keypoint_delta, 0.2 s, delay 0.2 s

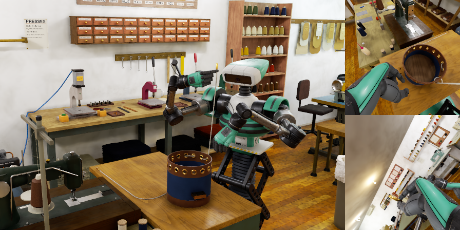R 212 240 1759, 95 -24 20, 18 -12 -98, 0, tips 15 36 124, 17 55 126, 7 45 63, -10 43 56, -22 42 51. L 230 568 1579, 6 85 53, 81 -35 47, 8, tips 15 -30 124, 15 -64 126, 6 -43 74, -9 -40 66, -21 -39 60. Base. Camera 1708, 0 25 97, 100 -2 0

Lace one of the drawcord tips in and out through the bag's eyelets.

R506382524505497479501496478t501510497i501490497m500500500r500499500l501500500 L500500501496501497504498501t500500500i501501500m500500500r500500500l500500499 B500500500
